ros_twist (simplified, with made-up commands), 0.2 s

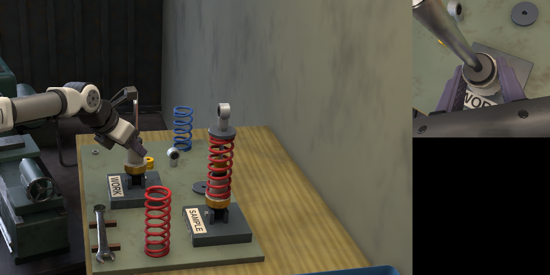R 675 22 141, 50 45 -74, 67 -74 0, 37. Base. Camera 709 -1298 798, 9 90 -43, 100 -8 5

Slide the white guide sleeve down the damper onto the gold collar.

twist: {linear: {x: 0.000, y: 0.000, z: 0.000}, angular: {x: 0.00, y: 0.00, z: 0.00}}
gripper: {position: 0.057}
cmd_vel: {linear: {x: 0.000, y: 0.000}, angular: {z: 0.00}}
